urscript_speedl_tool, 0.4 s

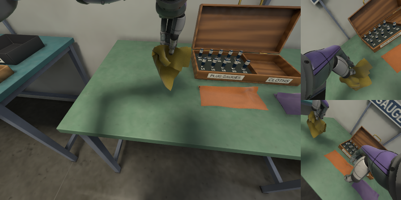R 374 138 212, -1 100 0, -17 -1 99, 46, tips 15 16 124, 21 78 125, 4 78 125, -12 77 122. L 65 175 366, 0 100 0, -15 0 -99, 0, tips 15 -34 124, 21 -49 125, 2 -48 125, -12 -47 122. Base. Head 9 49. Camera 388, 0 75 66, 100 0 0

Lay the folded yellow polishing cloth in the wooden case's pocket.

speedl(in_tool([0.000, 0.000, 0.000, 0.00, 0.00, 0.00]), a=5) # right
rq_move(130) # right
set_thumb([0.000, 0.000, 0.000]) # right
set_index([0.000, 0.000, 0.000]) # right
set_middle([0.000, 0.000, 0.000]) # right
set_ring([0.000, 0.000, 0.000]) # right
speedl(in_tool([0.000, 0.000, 0.000, 0.00, 0.00, 0.00]), a=5) # left
rq_move(255) # left
set_thumb([0.000, 0.000, 0.000]) # left
set_index([0.000, 0.000, 0.000]) # left
set_middle([0.000, 0.000, 0.000]) # left
set_ring([0.000, 0.000, 0.000]) # left
set_base([0.030, -0.097, 0.006])
set_head([0.00, 0.00])
